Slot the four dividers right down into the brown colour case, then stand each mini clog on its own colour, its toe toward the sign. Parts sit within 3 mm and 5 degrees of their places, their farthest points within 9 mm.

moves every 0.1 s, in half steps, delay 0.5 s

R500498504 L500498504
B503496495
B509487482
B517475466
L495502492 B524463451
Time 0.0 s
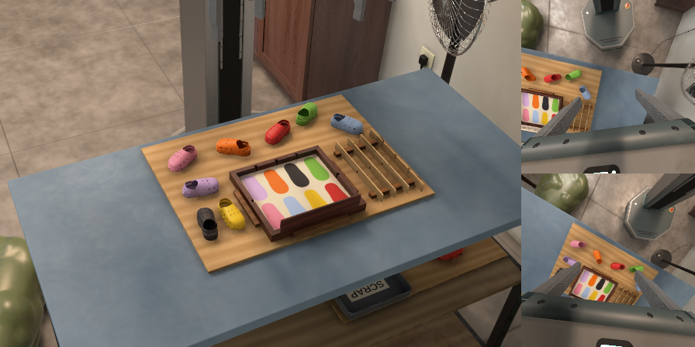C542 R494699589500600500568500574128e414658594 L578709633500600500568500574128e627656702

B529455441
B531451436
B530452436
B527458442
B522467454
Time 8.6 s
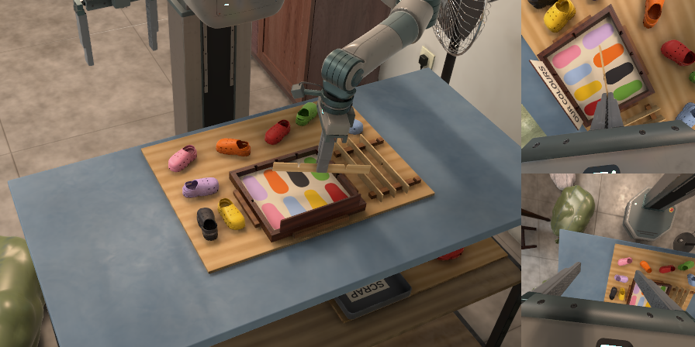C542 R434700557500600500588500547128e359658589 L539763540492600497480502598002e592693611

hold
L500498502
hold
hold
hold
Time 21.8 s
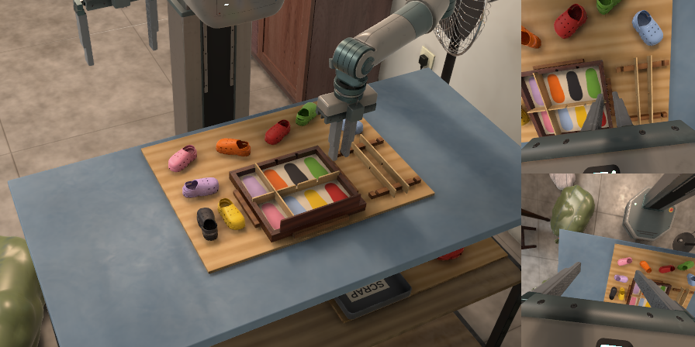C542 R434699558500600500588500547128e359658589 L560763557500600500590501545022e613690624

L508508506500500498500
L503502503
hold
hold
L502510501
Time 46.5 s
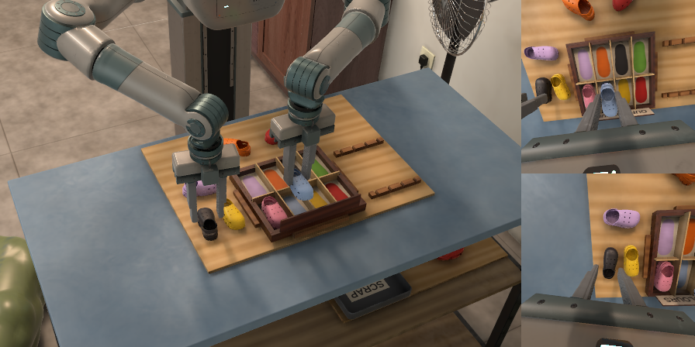C542 R481766505500600500596500528046e410678549 L528756524500600501589500545033e564688602

hold
hold
hold
hold
R503496503 L501498506
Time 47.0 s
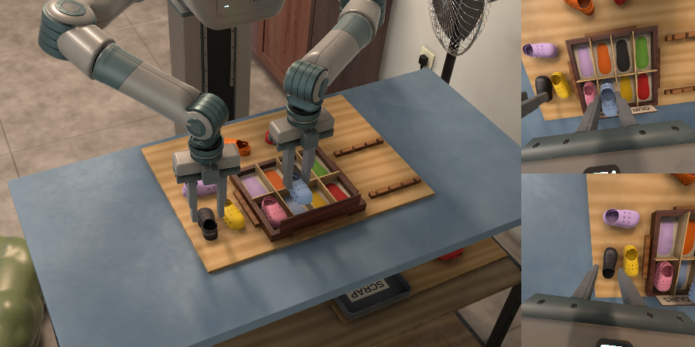C542 R481766505500600500596500528046e410678549 L528756523500600500590500544033e564688602

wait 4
R502508501 L501518504
R502520501500502500500 L501538504
R505528503 L501554506
R503528503 L501554504
R503520503 L501542504
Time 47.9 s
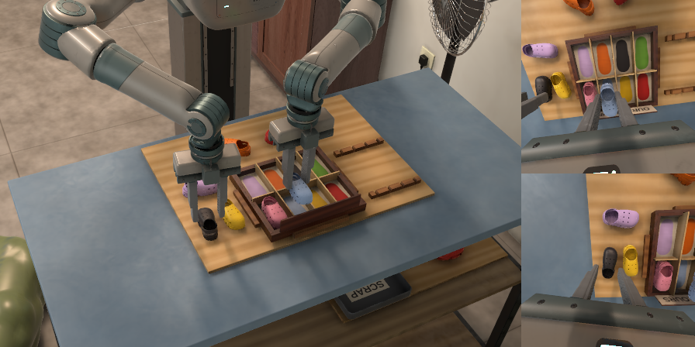C542 R481765505500600500596500528046e410678549 L528757524500600500590500544033e564688602

R500512502 L501528504
R500506502
hold
L501500504
hold
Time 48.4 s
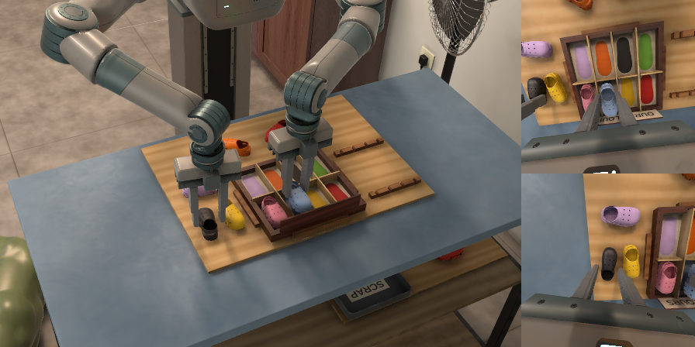C542 R482770505500600500596500527046e411681548 L528765524500600500590500544033e564694602

hold
hold
R501496504500500500483 L501496504500500500513
hold
hold
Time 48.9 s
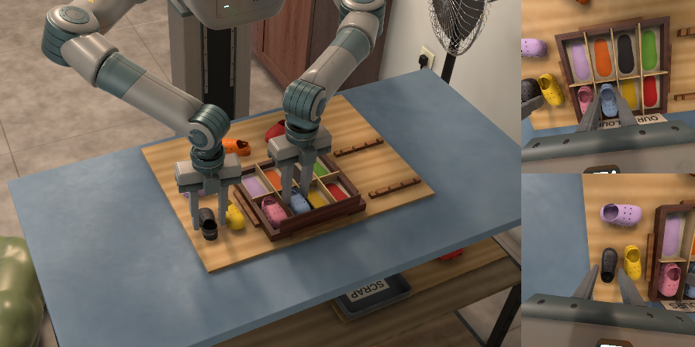C542 R482772505500600500596500527046e411681548 L528768524500600500590500544033e564695602

hold
R500488502 L501492506
R500472502500500500495 L501480506
R501446504 L502470516500492500500
R501418506500504500500 L503464534500476500500
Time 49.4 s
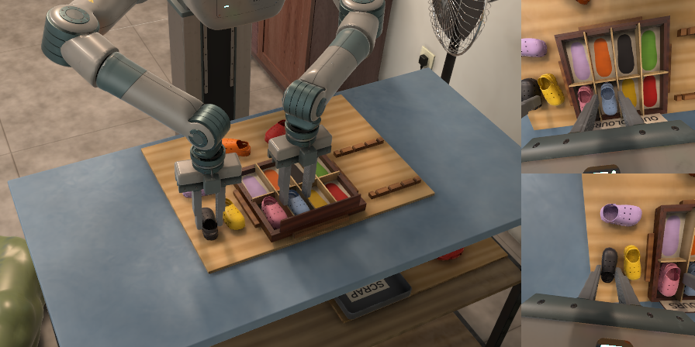C542 R482772505500600500596500527033e411681548 L528768524500600500590500544046e564695602

R509410512500518500500e503458505 L507470562500456500500
R523420525500540500500e511460503 L511482592500436500500
R538446538500564500500e523464500 L514492614500420500500
R551470553500586500500e530472497 L515496626500410500500e605484541
R558486560500602500500e538476495 L516498630500404502500e598482543
R562494565500610500500e544480493 L515498634502402501500e591484543
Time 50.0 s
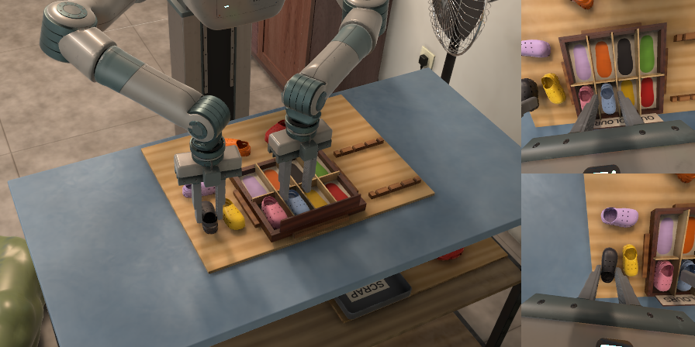C542 R482762505500600500596500526033e410676549 L529764527500600500586500551046e571691603

R564498566500614500500e548480494 L515498634502402501500
R566498566500614500500e552482493 L515498634502402501500
R564498566502614500500e552480495 L515500634502402501500
R564496566502614500500e555478496 L513500635502402501500
R564498564500614500500e559478497 L513500635502402501500
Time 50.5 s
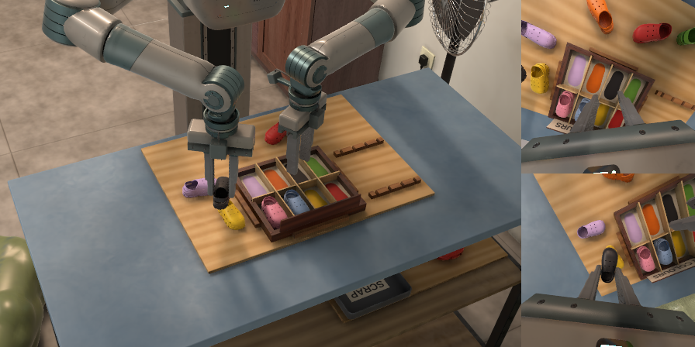C542 R491754514500600500596500472033e415669549 L531762550501600499542501591046e593687612

R564498566500614500500e562476499 L513498635502402501500
R564496566500614500500e565472502 L514502630502406501500
R564496566500614500500 L514506622502412501500
R564498564500616500500 L512512606502424500500
R566498564500616500500 L510514580502442500500
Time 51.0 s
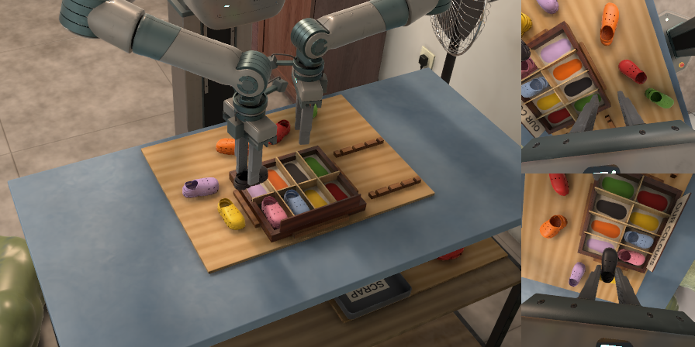C542 R504754527500600500544500410033e426664549 L535762577501600499472501596046e609684621

R563500562500612500500 L505514554502462500500
R558504560500604500500e573472512 L501510529502480500500
R548508552500590500500
R537510540498568500500 L500502506500496500500
R523510527500544500500
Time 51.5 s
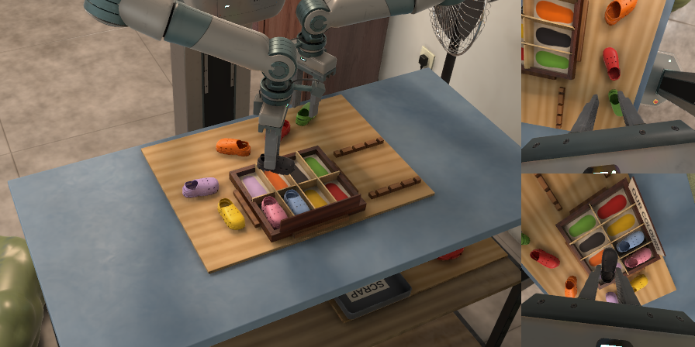C542 R518754541500600500463500407033e440658550 L537764602500600499421501561046e617684628

R512506515500524498500
hold
hold
hold
hold
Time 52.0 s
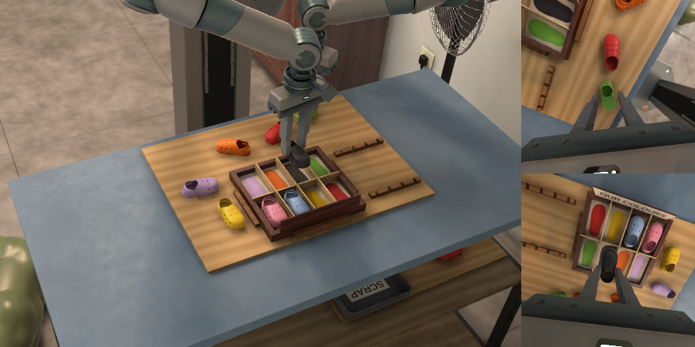C542 R529755551499600500414500449033e452653552 L538765607500600500413500550046e618685629

hold
hold
L498498500
L498498499
hold
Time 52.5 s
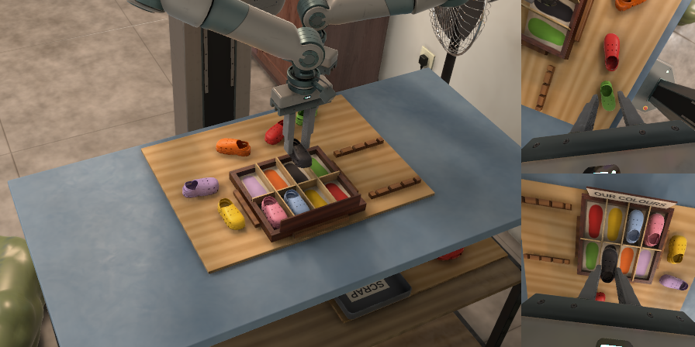C542 R530756552500600500410500456033e452653552 L538766607500600500413500550046e618685629

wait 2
R500520502 L502510501
R500540502 L504522501
R498556500499502502500 L504530501
R498556500 L502530500500502502500
R499544502 L500522500
R500530502 L500514502
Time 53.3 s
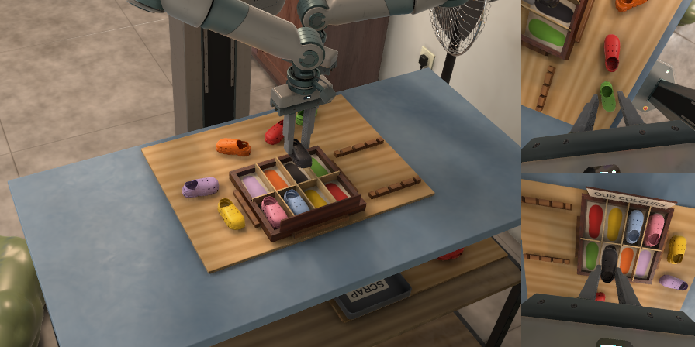C542 R530756552500600500410500456033e452653552 L538765607500600500413500550046e618685629

hold
hold
hold
hold
R499498502
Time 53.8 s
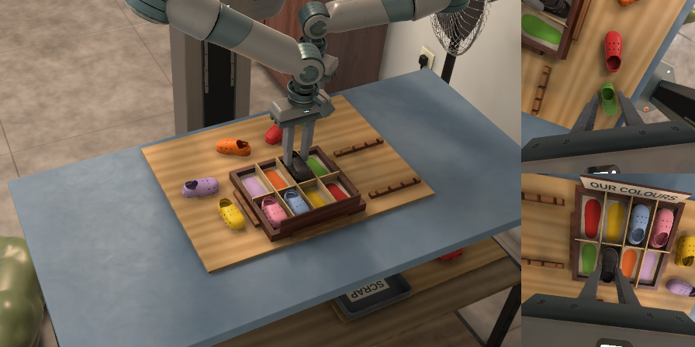C542 R530767552499600500410499456033e455659550 L538771606500600500414499550046e619690629

hold
R497498503
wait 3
R498498500500500500513 L499500502500500500483
hold
hold
R500500502
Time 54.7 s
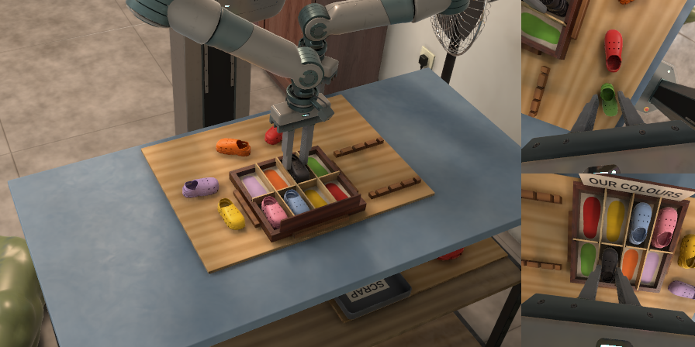C542 R530768552499600500410499456033e455659550 L538772607500600500414499551046e619690629

R500498502 L499496502
R500488502 L499482502500500500495
R496474499 L500462500
R483466488500498500500 L500432500e499450504
R465466474 L499412496500506500500e502434508
R440476451500496500500 L499414482500526500500
R421486431500494498500e420506493 L501432463500550500500
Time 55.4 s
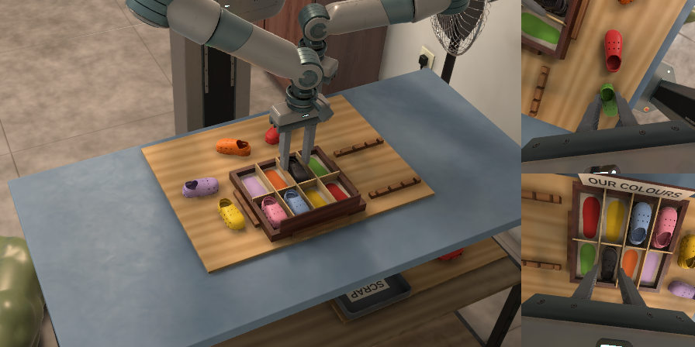C542 R530768552499600500410499456046e455659550 L538772607500600500414499550033e619690629

R407494418500492500500e406526489 L504460443500576498500
R402498413500492500500e398540489 L505480429500592498500
R399500412500492500500 L505492422500602500500
R399500412500492500500 L505496420498606500500
R405504419 L507498420498608500500
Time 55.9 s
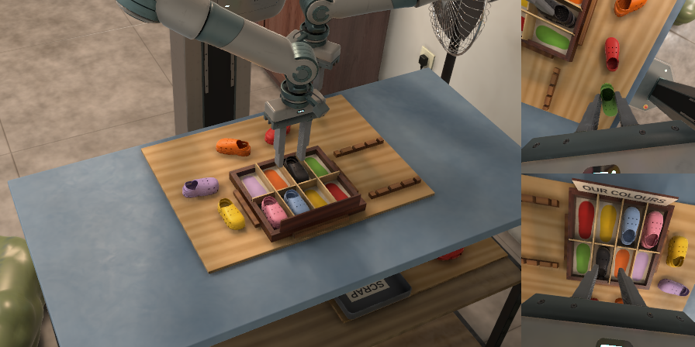C542 R523762547499600500411499455046e445658550 L539757605499600500418499557033e619679630

R416510428500494500500 L507498420498608500500
R434514444 L509500419498608499500
R453514460498496500500 L507500420498608499500
R474508478 L507500420498608500500
R487504491 L507500422498606500500e464510472
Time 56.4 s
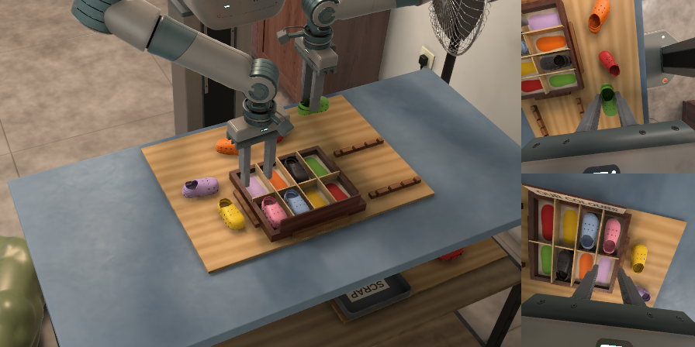C542 R503762528500600500414500450046e424664549 L539754589500600501473499596033e615681626

L508502426498602500500
L508506432498592499500
L505510447498572499500
L503512462498552500500
L501508481498530500500
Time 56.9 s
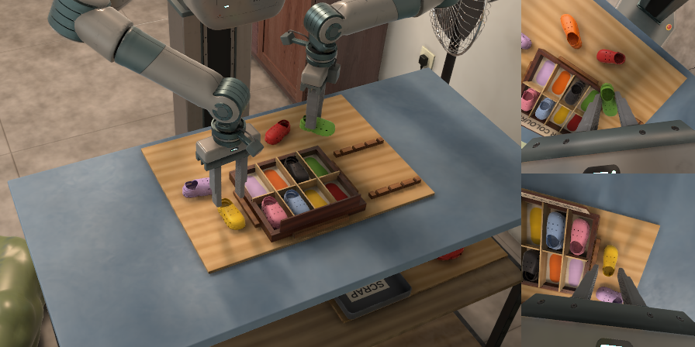C542 R491765518501600500415501447046e417668549 L541754572500600501549499587033e609684621

L502504493
hold
hold
hold
hold
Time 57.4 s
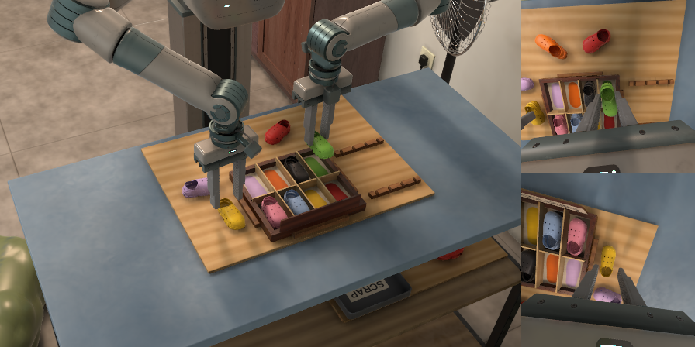C542 R491766517500600500415500447046e417668549 L542756559500600500588500548033e604686617

hold
R503498503
hold
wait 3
R505508503 L500518502500502500500
R507518502 L501540504500504500500
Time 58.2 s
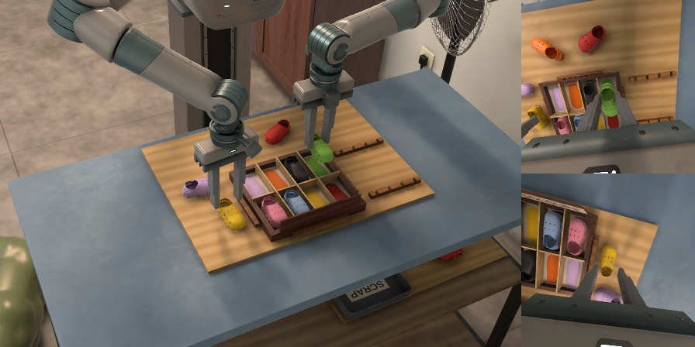C542 R491765517500600500415500447046e417668549 L542756558500600500589500545033e604686617

R507528502 L501556504
R504528501 L501556504
R502522501500500500500 L499544502
R500512502 L500528502
hold
R500500502 L501504504
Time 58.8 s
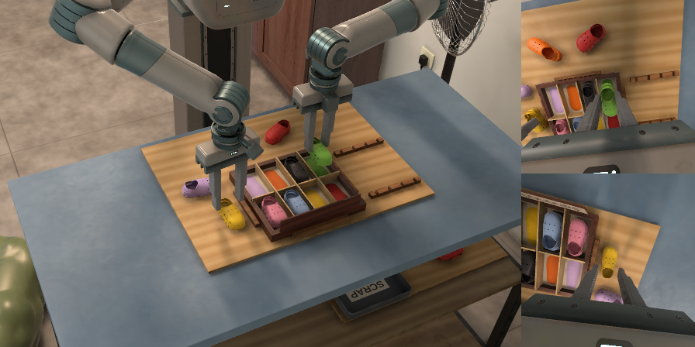C542 R492768517500600500415500447046e418670548 L542762558500600500590500543033e604689617

hold
hold
R501498504 L500498502
hold
R501498504500500500483 L500498502500500500513
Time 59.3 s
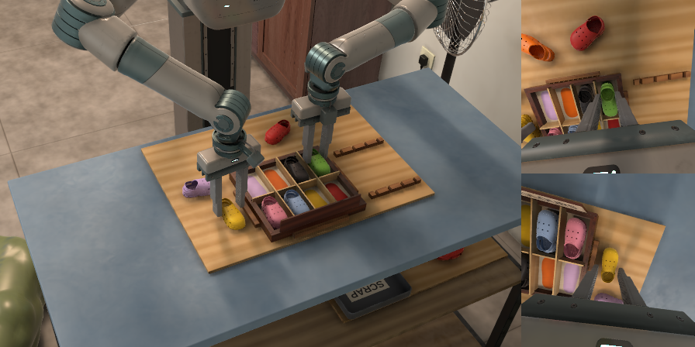C542 R492772517500600500415500447046e419671548 L542768558500600500590500543033e603693617

hold
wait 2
R500488502 L500492502
R500472502500500500495 L499480504
R500446502e503472505 L495470512500510500500
R503418505 L485464529500526500500
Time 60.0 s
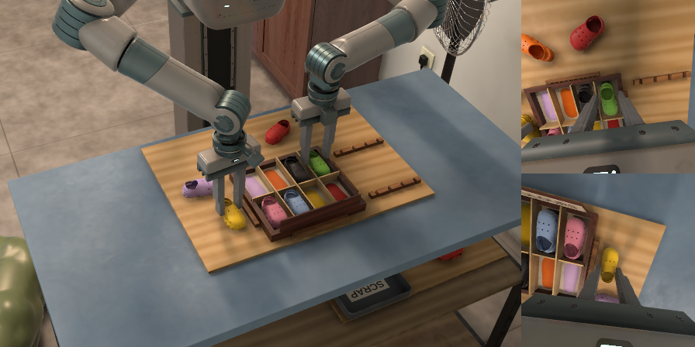C542 R492772517500600500415500447033e419671548 L542768558500600500590500543046e603693617

R518408508 L470470553500548500500
R543420514500502502500 L454480578500572500500
R571446521500504502500 L442492595500592500500
R598470527500506502500 L438498604500602500500
R613486529500506500500 L438502604500602500500
R617494532498508500500 L441506600500596500500
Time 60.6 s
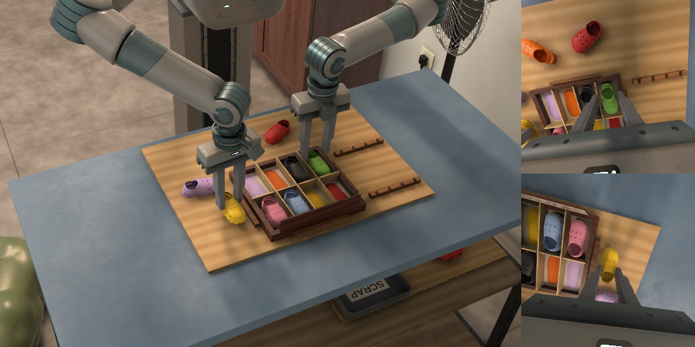C542 R492763517500600500415500447033e418665550 L540764561500600500594500535046e604690617

R620498534498508499500e611498499 L449512585502580501500
R620498534e614500502 L461514566502560501500e488508493
R616502533500506498500e611506505 L476512543502538501500
R609506530500506498500 L487508524500520500500
R591508526
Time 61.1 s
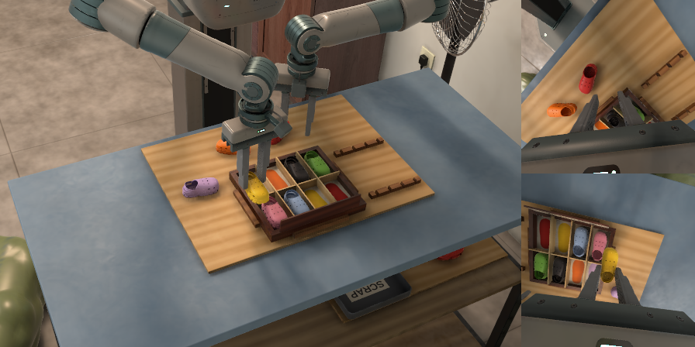C542 R509754521499600501413500450033e435662548 L528763580500600499595499469046e604690617

R569510520500504500500
R543508514
R522506507
hold
R500500502500500498500
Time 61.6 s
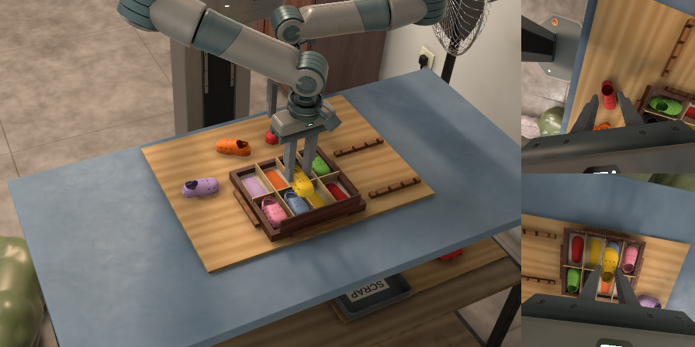C542 R534754528500600500411500454033e457662550 L522765591500600500578500438046e602691616

hold
hold
hold
R501518504 L502510501
R499538504498498500500 L504522501
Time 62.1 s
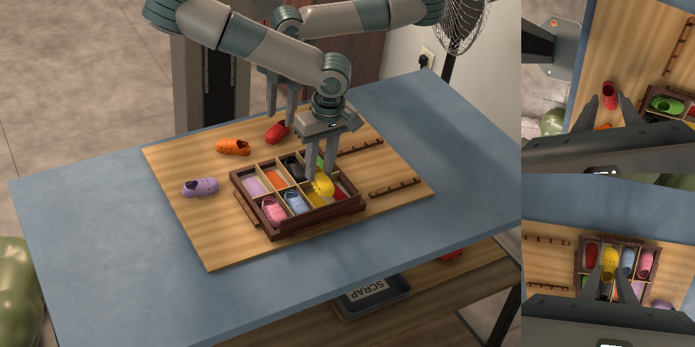C542 R541756530500600500410500456033e462664550 L521765591500600500578500438046e602691616

R499554502498496500500 L504530501
R499554502 L502530501
R500544502 L502522501500500500500
R501530504 L500514502
L500506502
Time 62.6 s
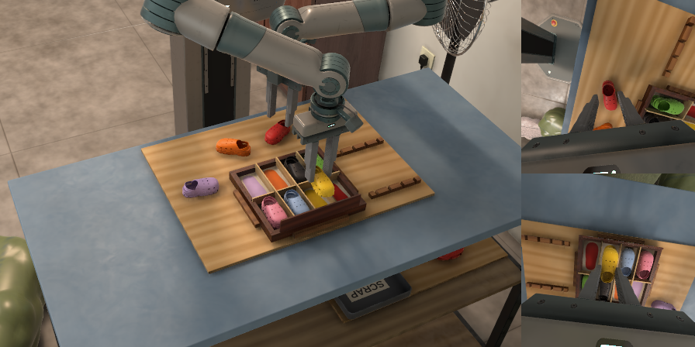C542 R541758530500600500410500455033e462665550 L522766591500600500578500438046e602692616

R499504502
hold
hold
hold
R500498502500500500513 L500498502500500500483
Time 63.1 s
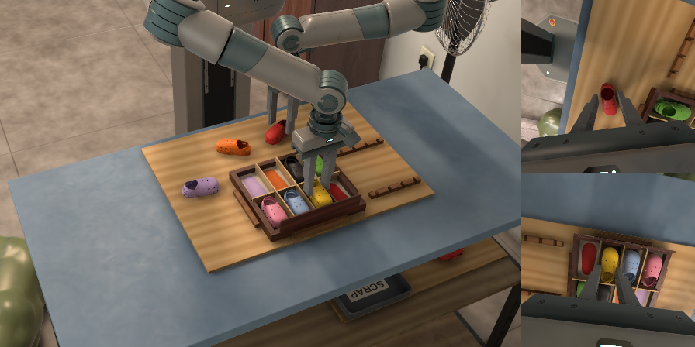C542 R541768530500600500411500454033e463670549 L522772591500600500578500438046e602695616

hold
hold
hold
R499496502 L500496502
R499486502 L500482502500500500495
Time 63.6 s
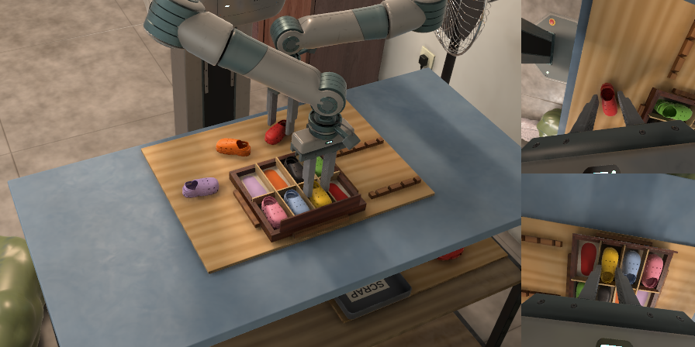C542 R541768530500600500411500454035e463670549 L522772591500600500578500438045e602695616

R495474503500498500500 L500462502
R476466504500486500500 L500432500
R450466506500470500500 L503412495500496500500
R414474509500448500500 L514414476500484500500
R383486511500432500500e390486491 L529432451500468500500
R365494513500420502500 L542458423500454500500
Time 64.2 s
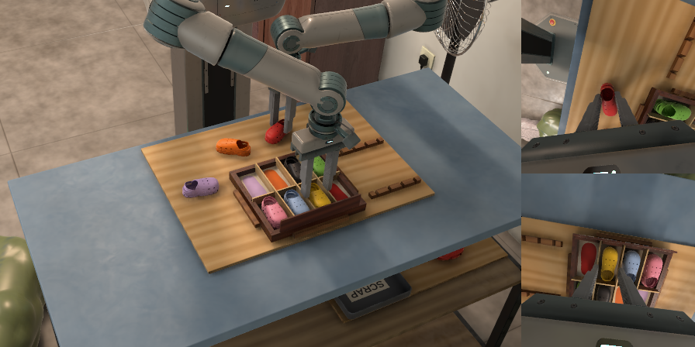C542 R541766530500600500411500454046e463669549 L522770591500600500578500438033e602694616

R359498513500416502500 L554478404500444500500
R355500516502414501500 L560492396500438500500
R355498514502414501500 L564498393498434499500
R355498514502414501500 L563500391498434499500
R357498515500414502500e362518527 L563500391498434499500
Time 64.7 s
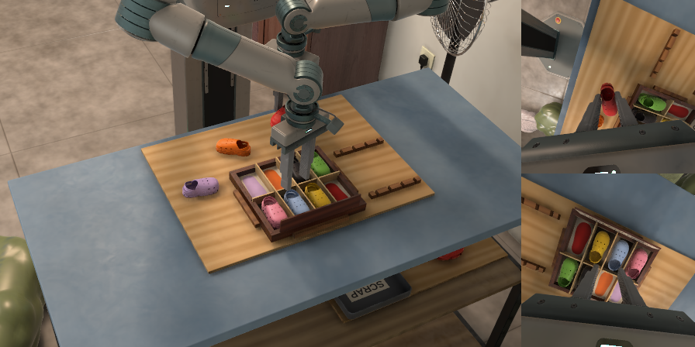C542 R523762531500600499434500425046e444665547 L526755583500600500587500450033e604685618

R364504516500418502500e374518532 L563500391498434499500
R377508512500426502500e389518534 L564500393498436499500
R405512509500442502500 L561504398498438499500
R434514508500460502500 L555508408498444499500
R462510505500476502500 L544512429498456499500
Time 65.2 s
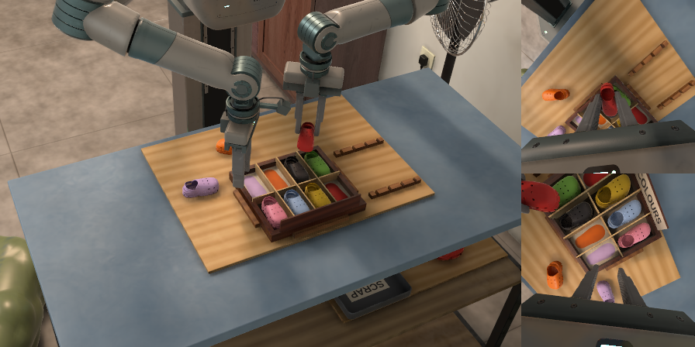C542 R492762533500600500491500400046e413668550 L539754560500600501600501495033e603685617

R483506504 L533512450498470499500
L520510472498482499500
hold
hold
hold
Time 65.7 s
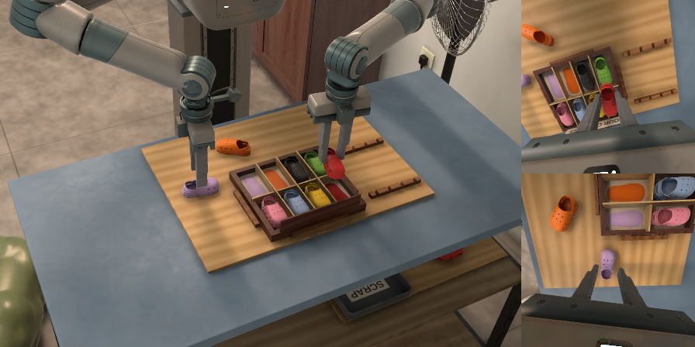C542 R473765535500600500531500405046e395671556 L551755540499600501593500537033e595687612

hold
R502508501 L500518502
R505520503 L500540502
R505528503 L500556502
R502530501500498498500 L500556502498500500500
R500522502 L500544502
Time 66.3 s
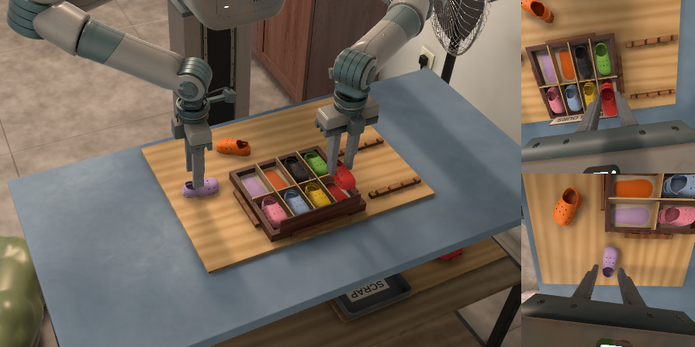C542 R472765535500600500533500406046e394672556 L553756536500600500590500544033e593687611

R500514502 L499528504
R501506504500500500500
L501504504
hold
hold
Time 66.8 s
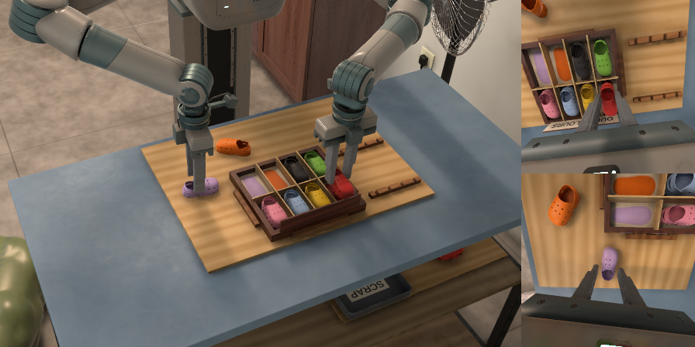C542 R473770535500600500533500406046e395674555 L553765535500600500590500544033e593693611

hold
hold
hold
L501496504
hold
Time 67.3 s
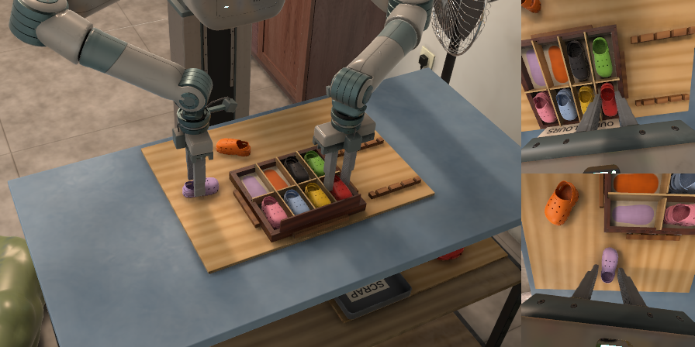C542 R473772535500600500533500406046e395675555 L553768536500600500590500544033e593694611

hold
R500496502500500500483 L501496504500500500513
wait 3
R501488504 L501490504
R501474504500500500496 L501476504
R501448504500502500500 L510456516
R503418503e496464509 L522438538e536460520
R514408505500516500500e506456507 L540440568
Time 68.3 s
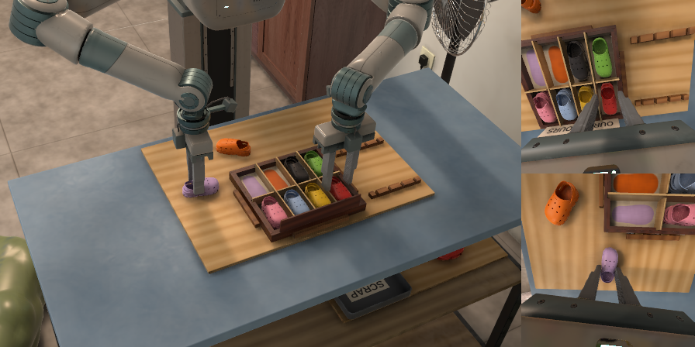C542 R473772535500600500534500406033e395675555 L553768536500600500590500544046e593694611

R529420509500536502500e524458498 L558454599
R548446511500560502500e547464488 L572476620
R565470512500580502500e564468482 L578490629
R573486512500594500500e575472479 L575498627
R578494513498600500500 L572500620
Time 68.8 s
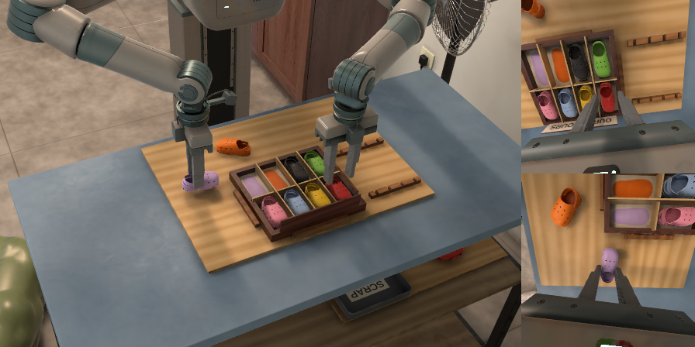C542 R473763535501600500532500405033e394670557 L555761539500600499590500544046e600688615

R578498513498600500500 L559500603
R578500515500600500500 L544500578
R576502516500598498500 L529500550
R571504513500594498500e580482488 L515498527
R561508511498578499500e570486491
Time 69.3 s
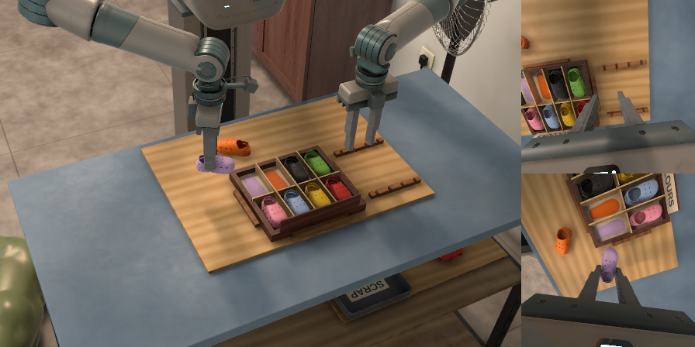C542 R484754537500600501483501402033e406662554 L570757563500600499590501544046e623685634

R546510509498560500500e556494492
R529508507500538500500e538500495
R514506505500520500500
hold
hold
